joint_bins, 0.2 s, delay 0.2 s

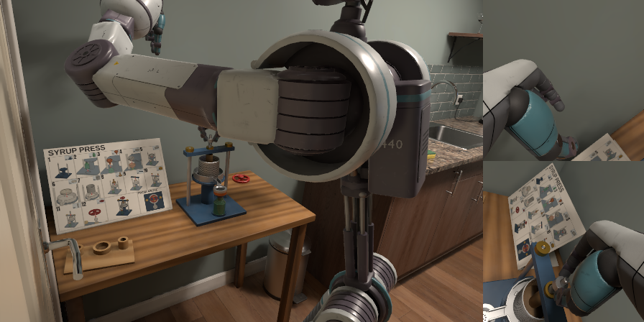R joints 55 63 -44 120 64 -66 17, 619 -258 306, 1 0 -100, 86 52 1, 7, tips 19 39 152, 24 76 155, 9 55 78. L joints 98 10 -51 79 58 -93 26, 781 -121 625, 0 -1 -100, -86 51 0, 31, tips 22 -22 153, 22 -94 155, 8 -54 93. Torso joints 547. Base. Camera -184 685 705, 52 -77 -37, -80 -59 8

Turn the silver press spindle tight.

128 128 128 128 128 127 128 23 128 126 128 127 130 128 128 128 128 128 128 128 128 128 128 128 67 128 128 128 128 128 128 128 128 128 128 128 128 128
